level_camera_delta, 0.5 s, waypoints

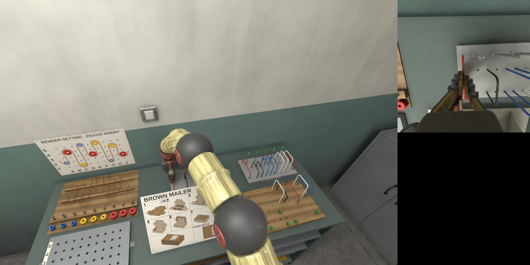R -154 961 655, 0 100 0, 97 0 25, 3. Base. Camera 1897, 0 67 74, 100 0 0

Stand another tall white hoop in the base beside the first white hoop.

R500498498500499500510 B500500500
